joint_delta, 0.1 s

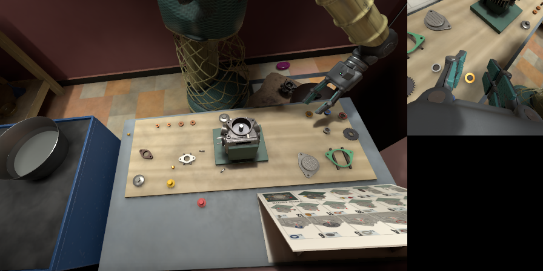R joints 126 20 31 95 -72 -89 -24, 752 -304 83, -19 -67 -71, -96 27 -1, 45. Torso joints 553. Camera 785 -843 670, -39 29 -87, 74 67 -10

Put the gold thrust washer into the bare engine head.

R498497497500497499497499
